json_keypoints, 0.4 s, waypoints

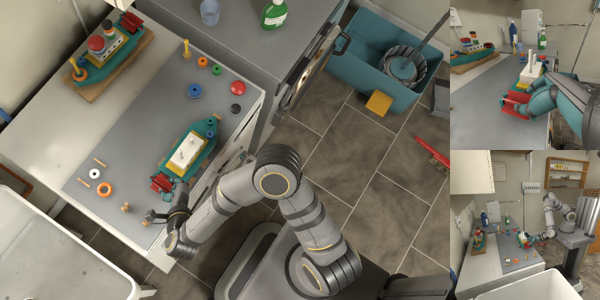R 496 38 63, 71 -1 -70, -2 -100 0, 6, tips 13 26 104, 13 50 105, 6 38 53. Base. Camera 244 220 1264, 14 -28 -95, -82 -57 5
{"arm": {"points": [410.3, 39.4, 146.6, 496.2, 50.9, 62.7, 495.8, 25.2, 62.6], "thumb": [12.6, 25.9, 104.1], "index": [13.1, 50.4, 104.9], "middle": [5.7, 38.1, 52.9]}, "base": [0.0, 0.0, 0.000]}

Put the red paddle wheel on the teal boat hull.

{"arm": {"points": [410.8, 39.0, 146.0, 495.7, 48.4, 61.1, 495.6, 28.4, 61.1], "thumb": [13.9, 30.1, 103.2], "index": [14.1, 46.5, 104.0], "middle": [5.7, 38.2, 53.0]}}
